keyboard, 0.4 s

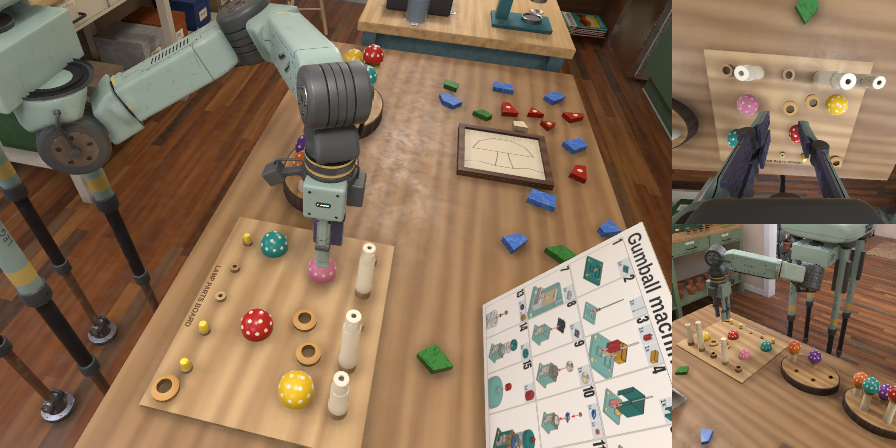R 7 489 438, 0 100 0, -15 0 -99, 36. Base. Camera 689, 3 71 70, 100 -5 0

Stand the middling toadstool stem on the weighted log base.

> d15 r2 s93 e2
